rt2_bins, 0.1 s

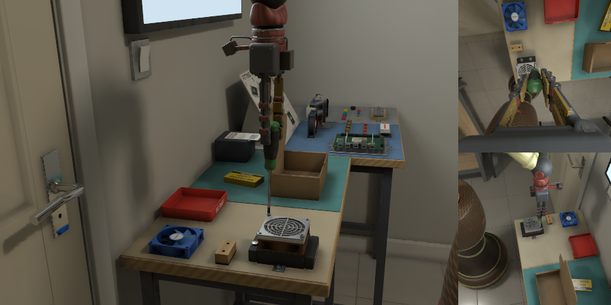R 562 -50 253, 0 0 -100, 23 -97 0, 31. Camera 104 754 506, 54 -78 -30, -83 -56 -3

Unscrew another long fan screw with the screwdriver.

0 127 128 127 129 128 162 218
